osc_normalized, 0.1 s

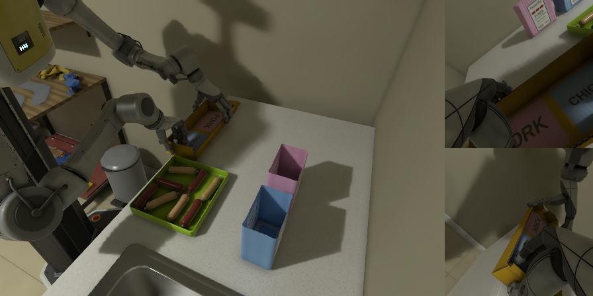R 461 -50 30, 14 -11 -98, 50 87 -3, 20, tips 16 34 133, 24 70 135, 6 70 135, -11 67 132. L 588 125 34, -3 2 -100, -87 49 4, 104, tips 8 20 129, 25 -127 125, 6 -125 126, -11 -127 123. Base. Camera 575 -757 607, 5 77 -64, 100 -8 -1

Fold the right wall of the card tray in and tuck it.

[0.000, 0.000, 0.000, 0.000, 0.000, 0.000, 0.90, 0.000, -0.012, 0.000, 0.004, 0.008, 0.004, 0.000, 0.000, 0.000, 0.000, 0.000, 0.000, -0.003, 0.006, -0.035, -0.002, -0.014, 0.000, -1.00, -0.006, -0.004, -0.005, 0.000, 0.006, 0.001, 0.000, 0.000, 0.000, 0.000, 0.000, 0.000, 0.000, 0.000, 0.000]
